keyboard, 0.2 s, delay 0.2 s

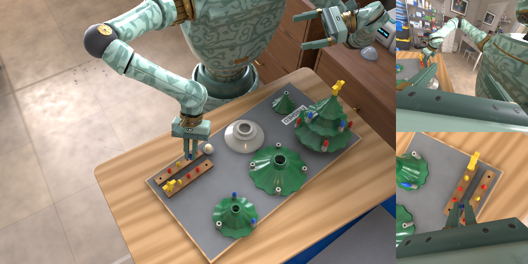R -76 1033 626, -8 90 -42, -98 0 19, 12. L 272 807 914, -99 16 -7, -7 -3 100, 110. Base. Camera 1115, -4 82 57, 100 5 0

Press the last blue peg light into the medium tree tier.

R> d25 f2 s36 q5 x12
